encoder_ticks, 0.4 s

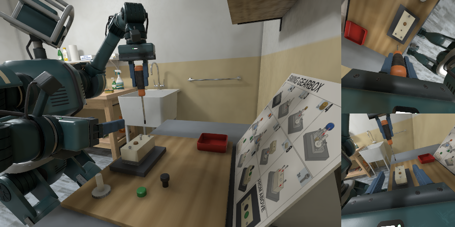R joints 72 86 -77 107 -12 59 -89, 412 -244 1043, 16 97 -17, 99 -17 -1, 76. L joints 141 3 -121 80 146 -80 155, 423 -21 1110, 0 -2 -100, -99 -13 0, 29. Torso joints 336. Base. Camera 641 -580 1159, -20 94 -26, 98 20 -6
2868,3021,1172,3265,1915,2717,1040,76,3654,2086,672,2964,3709,1136,3811,29,336,0,0,2048

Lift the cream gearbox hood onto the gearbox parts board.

2951,2975,1188,3319,1639,2706,1309,76,3651,2258,655,3056,3627,1109,3760,1,336,0,0,2048
